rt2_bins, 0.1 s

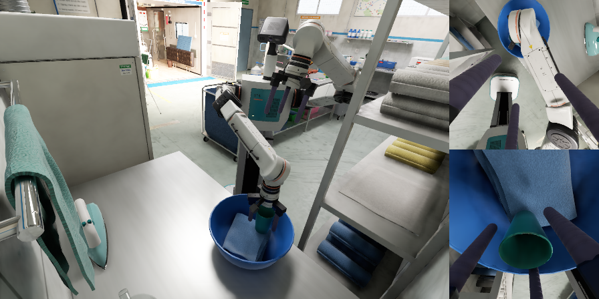R 773 -23 936, 0 0 -100, 12 -99 0, 93. L 650 -12 1331, 15 -18 -97, 37 -90 23, 106. Camera 1373 -169 1591, -86 -4 -51, -8 100 6

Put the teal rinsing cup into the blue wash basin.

0 128 128 140 128 128 128 50 128 128 128 128 128 128 23
